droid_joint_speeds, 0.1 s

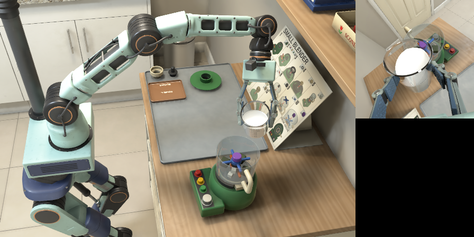R joints 3 44 6 53 -39 93 118, 620 -161 246, -13 -58 -81, -92 38 -12, 79. Torso joints 336. Base. Camera 246 -964 1080, 12 71 -70, 99 -16 0

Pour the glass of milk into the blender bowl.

[0.01, 0.01, 0.00, -0.01, 0.02, 0.01, 0.01, 0.50, 0.000, 0.000, 0.000, 0.00]
